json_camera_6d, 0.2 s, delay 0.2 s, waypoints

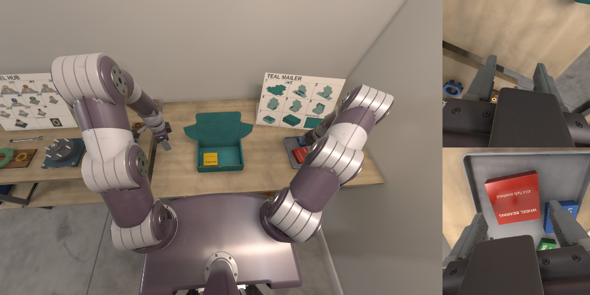R 453 10 858, 0 49 87, -25 -84 48, 93. L -257 -23 759, 0 51 86, 37 80 -47, 56. Base. Camera 1676, 0 -50 -87
{"right": {"position": [0.453, 0.010, 0.858], "rotation": [-0.969, 0.215, -0.119, -0.246, -0.842, 0.480], "gripper": 0.093}, "left": {"position": [-0.257, -0.023, 0.759], "rotation": [0.929, -0.318, 0.188, 0.370, 0.799, -0.475], "gripper": 0.056}, "base": [0.000, 0.000, 0.000]}

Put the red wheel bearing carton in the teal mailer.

{"right": {"position": [0.452, 0.032, 0.891], "rotation": [-0.973, 0.204, -0.107, -0.231, -0.848, 0.477], "gripper": 0.093}, "left": {"position": [-0.257, -0.023, 0.759], "rotation": [0.929, -0.318, 0.188, 0.370, 0.799, -0.475], "gripper": 0.056}, "base": [0.000, 0.000, 0.000]}
